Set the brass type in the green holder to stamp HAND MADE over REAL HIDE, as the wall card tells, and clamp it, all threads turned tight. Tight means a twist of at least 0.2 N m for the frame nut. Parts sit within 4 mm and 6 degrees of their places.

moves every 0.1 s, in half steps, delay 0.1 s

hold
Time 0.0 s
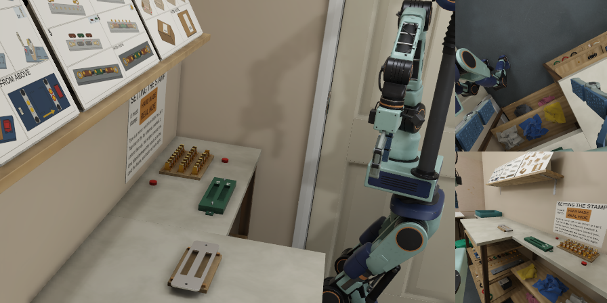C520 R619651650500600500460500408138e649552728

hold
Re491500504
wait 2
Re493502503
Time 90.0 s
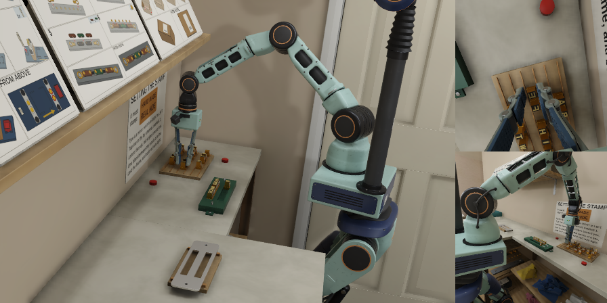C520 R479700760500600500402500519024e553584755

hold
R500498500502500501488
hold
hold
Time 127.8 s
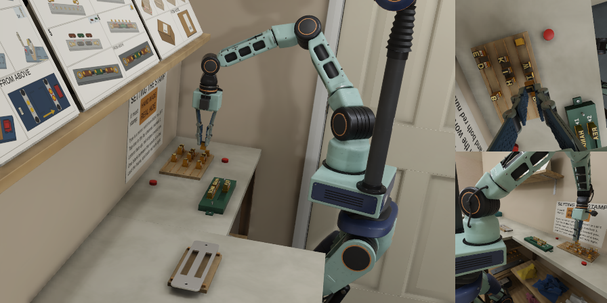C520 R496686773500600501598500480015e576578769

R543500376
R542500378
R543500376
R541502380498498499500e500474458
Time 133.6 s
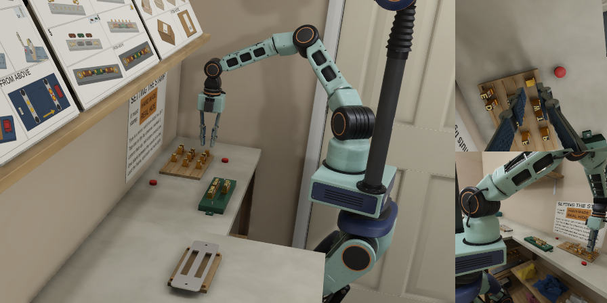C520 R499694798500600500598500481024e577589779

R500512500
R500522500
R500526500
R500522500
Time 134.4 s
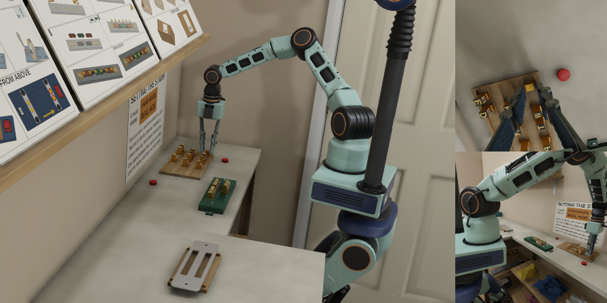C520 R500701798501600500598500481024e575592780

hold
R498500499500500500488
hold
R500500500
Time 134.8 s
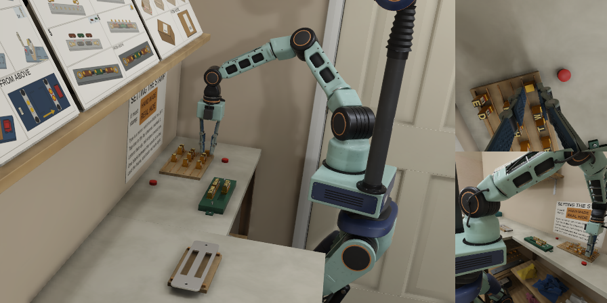C520 R499701798500600500598500481023e575592780

hold
hold
R500500500500500500496
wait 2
R500484500
R500470500
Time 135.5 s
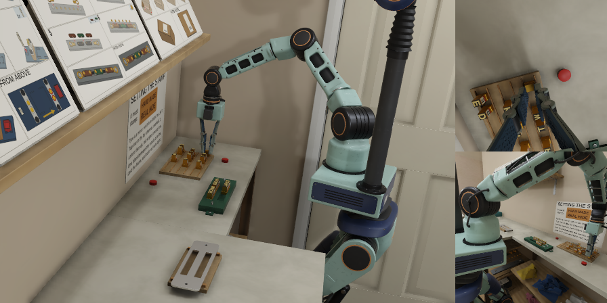C520 R500701798501600500598500481015e575592780

R500460500
R502460497
R503460483e515480491
R507462462
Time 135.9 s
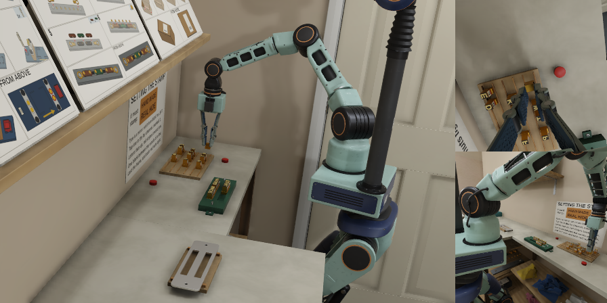C520 R500693797500600500598500481015e577588778

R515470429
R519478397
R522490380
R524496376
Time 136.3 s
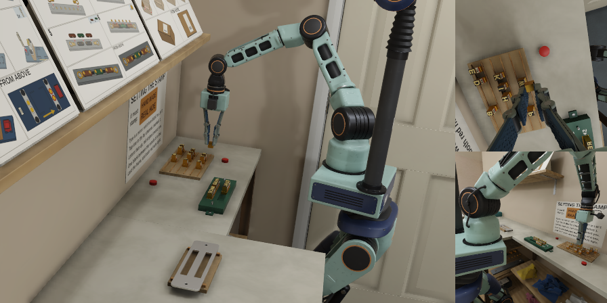C520 R503687780500600501598500481015e580579772

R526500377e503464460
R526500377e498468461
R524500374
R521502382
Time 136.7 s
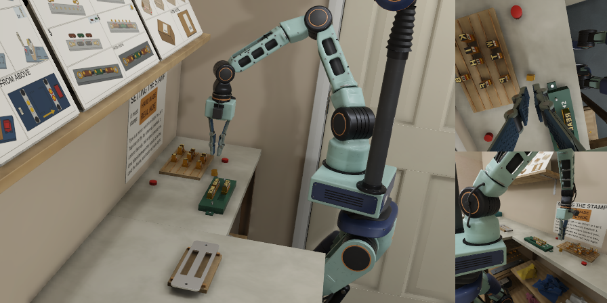C520 R508687753500600501598500481011e581570762

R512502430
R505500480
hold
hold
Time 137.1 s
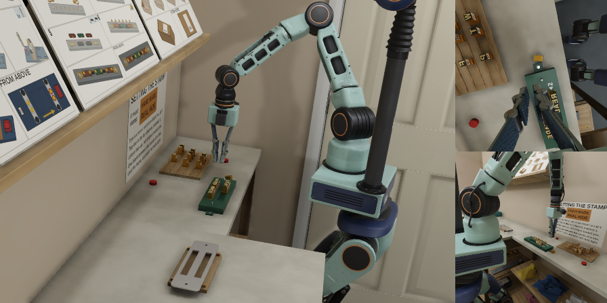C520 R510687741500600501598500481011e579566756

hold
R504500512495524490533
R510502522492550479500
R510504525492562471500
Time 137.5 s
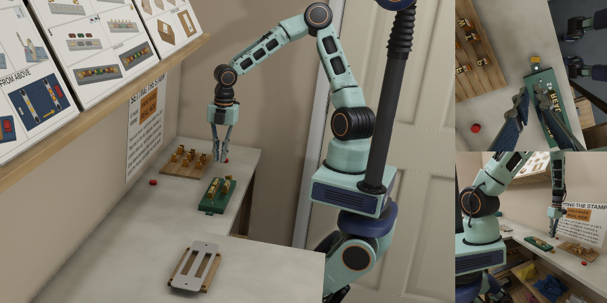C520 R511687742505600498595494469014e579567756

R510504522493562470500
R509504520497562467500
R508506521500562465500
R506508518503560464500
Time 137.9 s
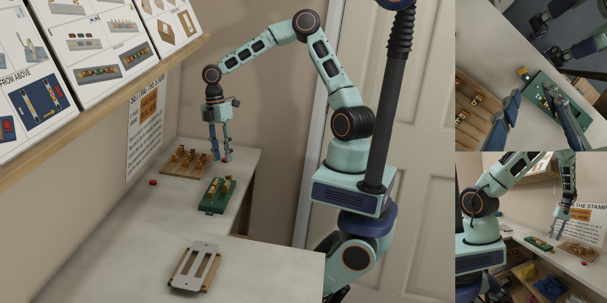C520 R513688747525596486566473430044e571573760

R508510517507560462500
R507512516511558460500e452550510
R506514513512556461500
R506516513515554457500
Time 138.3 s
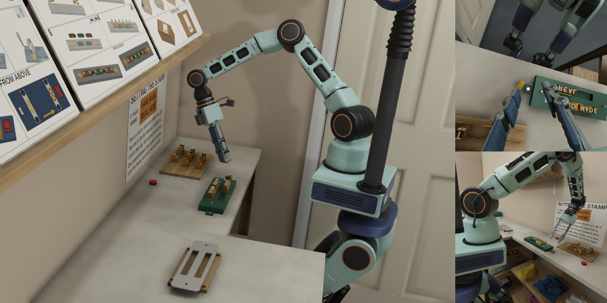C520 R514690750543587475520464409044e561583762

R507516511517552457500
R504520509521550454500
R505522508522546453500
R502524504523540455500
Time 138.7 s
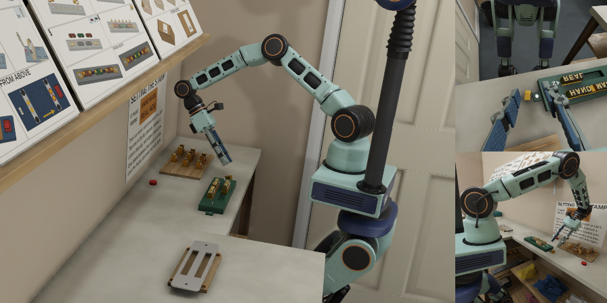C520 R516694753561571465468481407044e547599761

R503524502522536460500
R502516501513522475500
hold
hold
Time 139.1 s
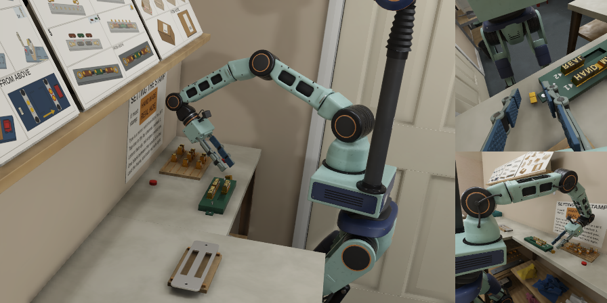C520 R516698753568562460450499413044e541609760

hold
R500500500500500500476
hold
hold
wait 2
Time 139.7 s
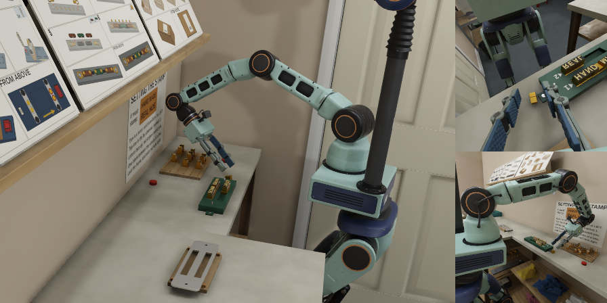C520 R516697753568562460450499413044e541609760

hold
hold
hold
R501502498502500504500
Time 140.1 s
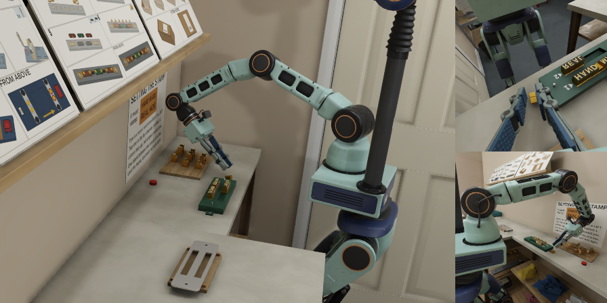C520 R516697753568562460450498413020e541609760

R507508497516498524500
R513516494530498542500
R515518495529498541500
R507524497521500531500
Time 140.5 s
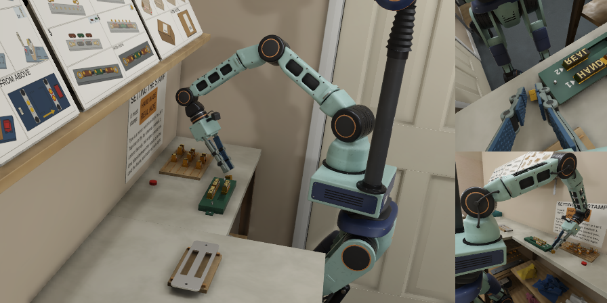C520 R518700752554579471451501413020e547595758

R499526502511500516500
R500522500504500505489e504502505
R500514500
hold
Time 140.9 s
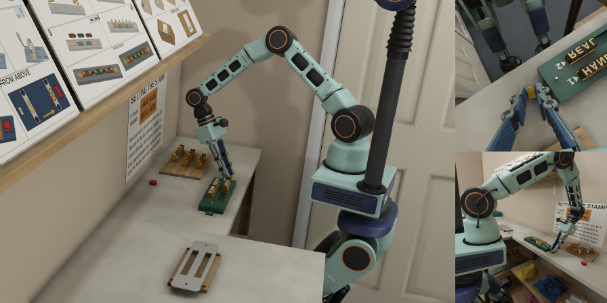C520 R519705752546586477451503413016e552587757

hold
hold
R500500500500500500496
R500500500500500500504
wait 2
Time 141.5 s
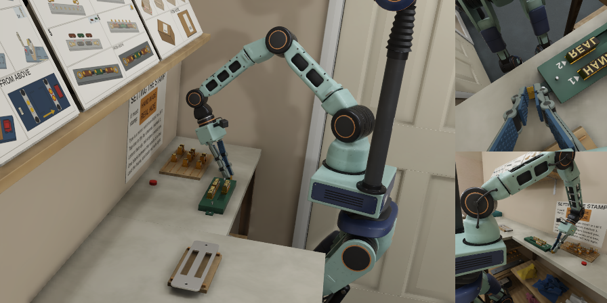C520 R519705752546586477451503413013e552588757

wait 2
R500486500
R500470500
R500460500
R500458500
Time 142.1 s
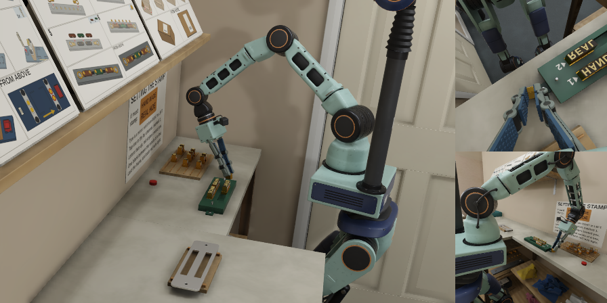C520 R519702752546586477451503413013e553586756

R500458500
R500460500502504501500
R505468508510520504500
R511480516516536505500
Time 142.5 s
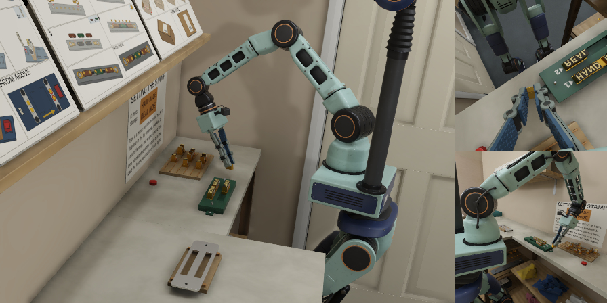C520 R519692752544587477449504414013e558579754

R514488520519548507500
R512494522521550508500
R511498521518552509500
R511502521516554508500
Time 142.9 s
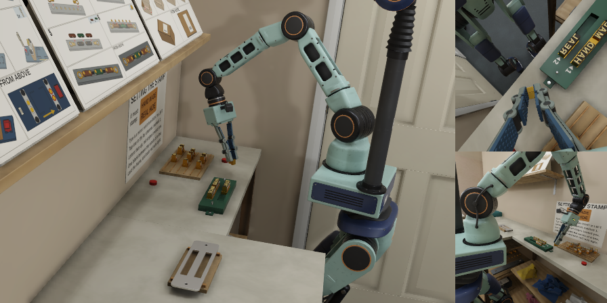C520 R521690756533591477425511434013e564572751

R512506519514554508500
R511508516514554508500
R509512515511554509500
R506516513508554510500
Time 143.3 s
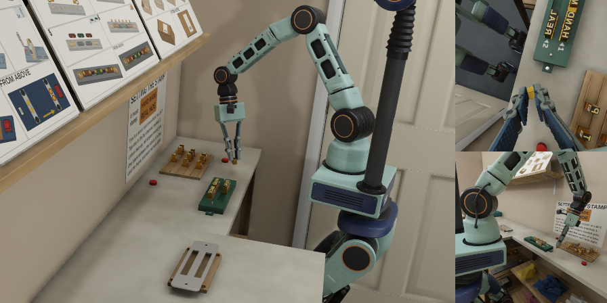C520 R524691760518596477405511472013e571566748

R504520509506556509500e522488502
R502520508505554508500
R503524507502554508500
R502526504499554509500
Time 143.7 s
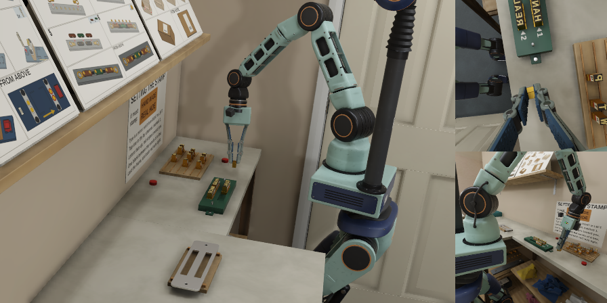C520 R525696762502597478401505513013e576563748

R501528503498548508500
R501528503498538508500
R501518503498522503500
hold
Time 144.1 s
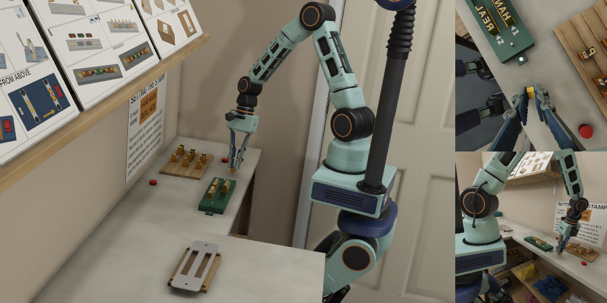C520 R525702763489597478412500547013e577563750

R499500497500500500500
hold
R500500500
hold
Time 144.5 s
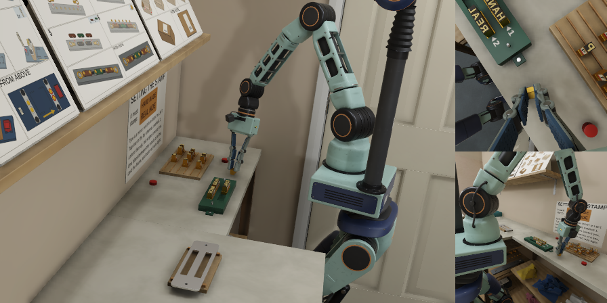C520 R525702763487597478413500550013e578564750

R500502500
R500504500
R500508500
R500510500
R500512500
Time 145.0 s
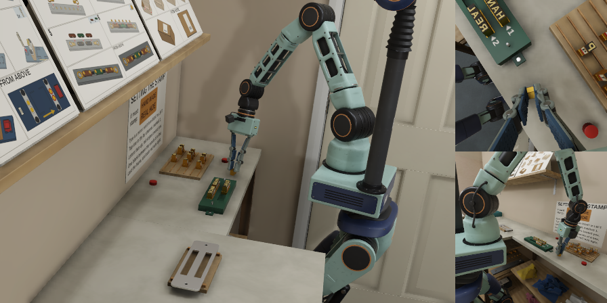C520 R525703763487597478413500550013e577564751

R500512500
R500500500
hold
hold
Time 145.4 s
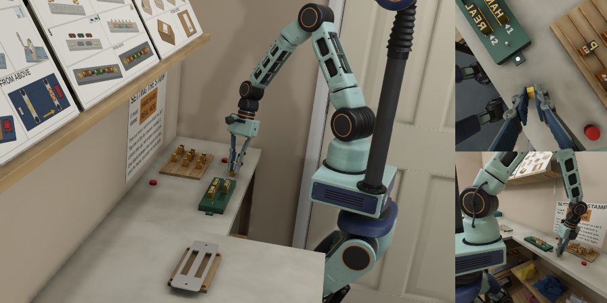C520 R525704763487597478413500550013e577565751

hold
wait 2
R500500500500500500510
R500500500500500500509
hold
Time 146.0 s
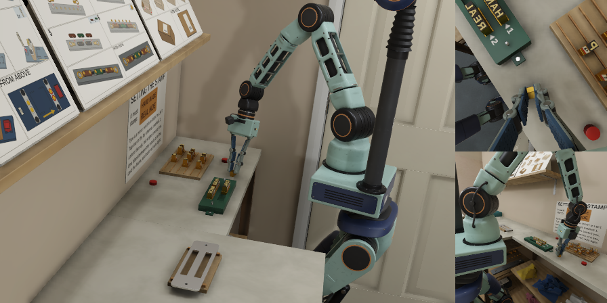C520 R525704763487597478413500550014e577565751

hold
hold
R500488500
R502472501499500502521
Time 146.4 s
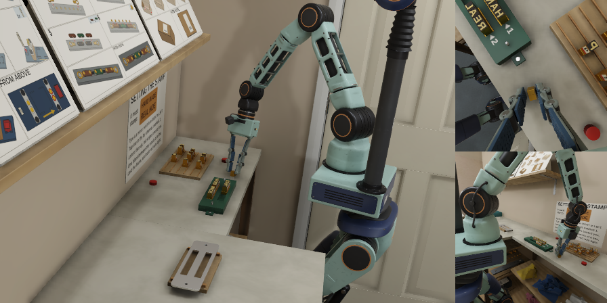C520 R525704763487597478413500550023e577564751

R503466502479500511500
R505468503455500524500e548522574
R506476513440500533500e557552610
R507486519435500537500
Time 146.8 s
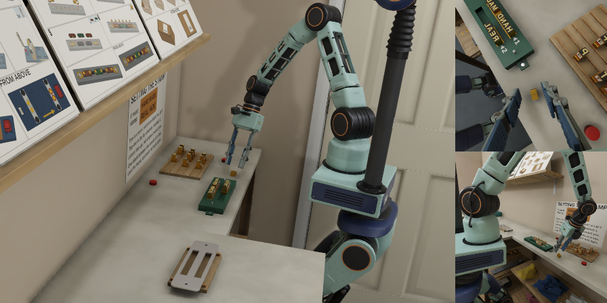C520 R526697764477588459413500550044e583565757

R507498519448502531500
R507508516464502520500
R504508505481500512500
R501506503
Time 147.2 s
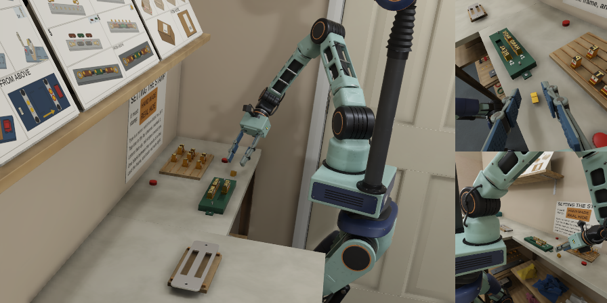C520 R527697767462564433413500550044e592580778

hold
hold
R500500500500500500476
hold
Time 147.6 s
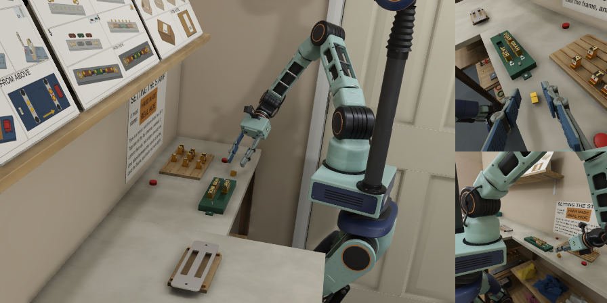C520 R527698767461562432413499550043e593583780

hold
hold
R500502500
R499512502492496498500
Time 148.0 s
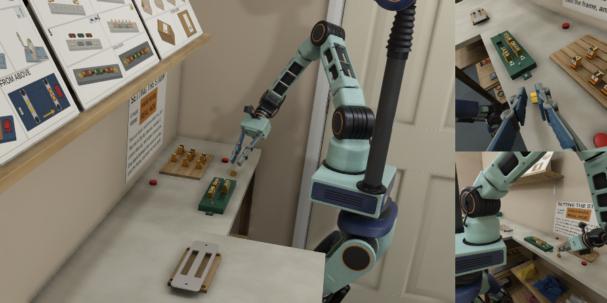C520 R527698767461562432413499550020e593583780

R500526504483492497500
R500532504485494498500
R500530500
R501524498
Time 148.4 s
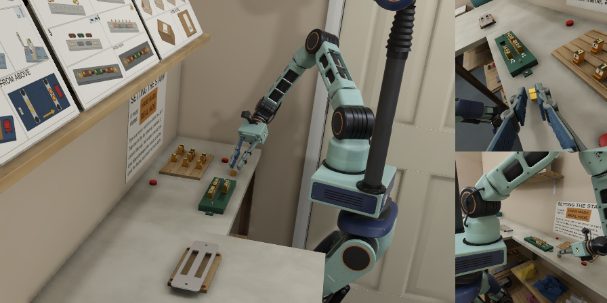C520 R527704768464556425411505546020e590592786

R500524500
R500518500
hold
hold
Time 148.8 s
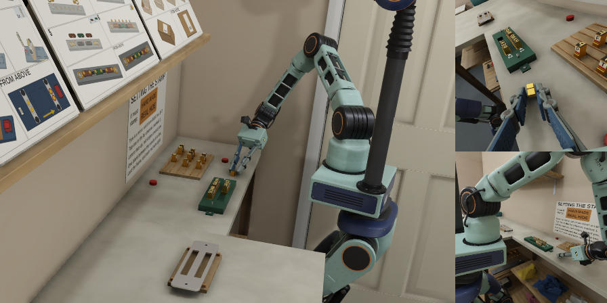C520 R527707768464557426412505546020e589594788

R500498500500500500490
hold
hold
hold
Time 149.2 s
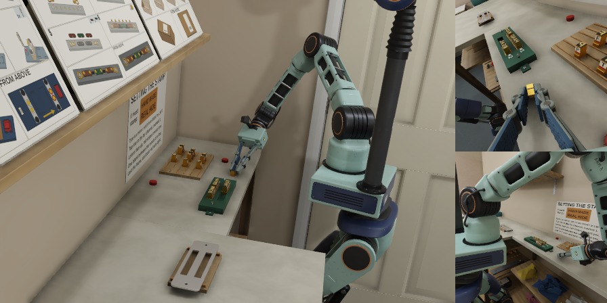C520 R527707768464557426412505546014e589594787

hold
R500500500500500500496
R500500500500500500504
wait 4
R500486500
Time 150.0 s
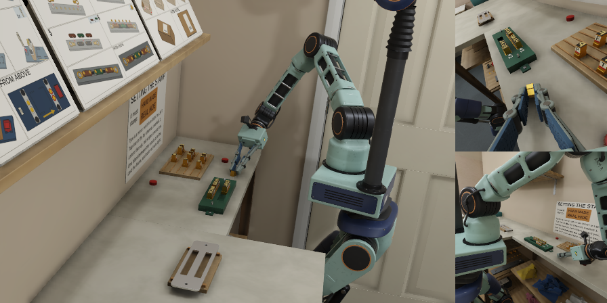C520 R527707768464557426412505546013e589594787

R500470500
R500460500
R500460500
R500458500
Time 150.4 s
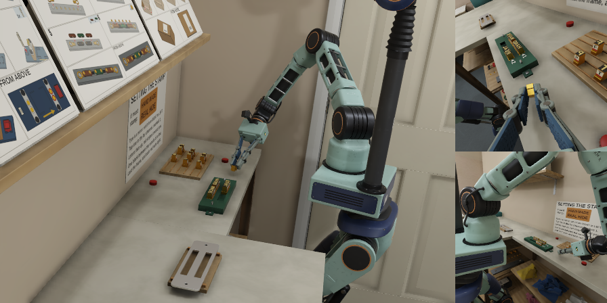C520 R527699768464557426412505547013e591589784

R498460499502500497500
R491470492515502483500
R484484483527504467500
R479492480538506458500
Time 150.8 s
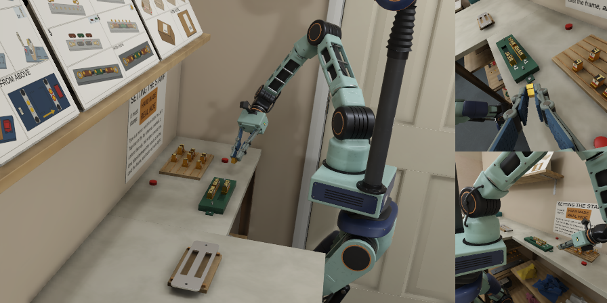C520 R526693766471568433414511549013e587578774

R479496480543506453500
R479498480545508453500
R481502481543508456500
R482504484545508457500
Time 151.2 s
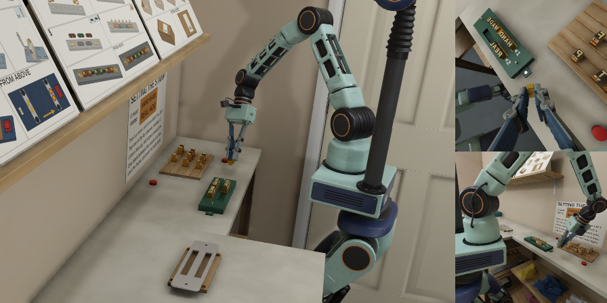C520 R521693762496591460423523559013e574567753

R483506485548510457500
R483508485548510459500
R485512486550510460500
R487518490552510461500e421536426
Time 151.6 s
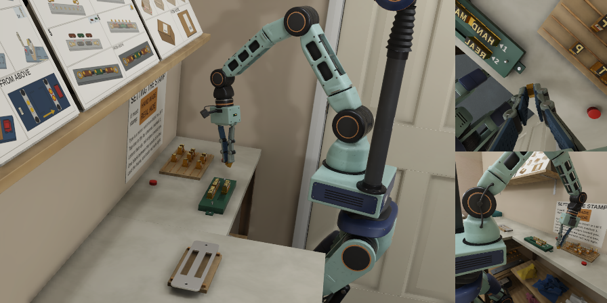C520 R518694759520597488433523571013e564566739

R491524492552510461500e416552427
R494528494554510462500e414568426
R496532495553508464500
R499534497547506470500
